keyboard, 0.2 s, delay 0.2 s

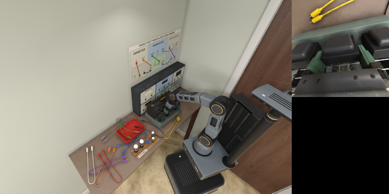R 215 923 836, -9 99 10, -75 0 -66, 84. Base. Camera 1039, 1 68 73, 100 -1 0

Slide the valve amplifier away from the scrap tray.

> d9 w8 e2 x10 B 0 0 0.1
